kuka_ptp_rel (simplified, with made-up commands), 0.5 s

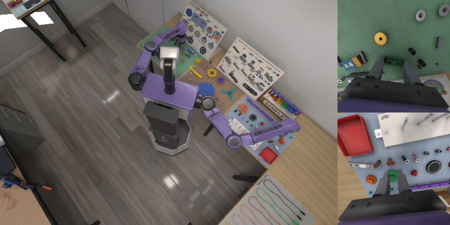R joints 120 135 89 85 -61 -138 28, 82 -747 89, 0 1 -100, 48 88 0, 24. L joints 88 8 76 40 -52 -95 9, 658 114 14, 0 0 -100, 77 63 0, 51. Torso joints 703. Base. Camera -390 -181 1374, 28 13 -95, 33 -94 -4

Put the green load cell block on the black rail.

L: PTP_REL {A1 -0.01, A2 -0.13, A3 -0.04, A4 -0.21, A5 0.06, A6 -0.04, A7 -0.09}
L: GRIP(27.7)
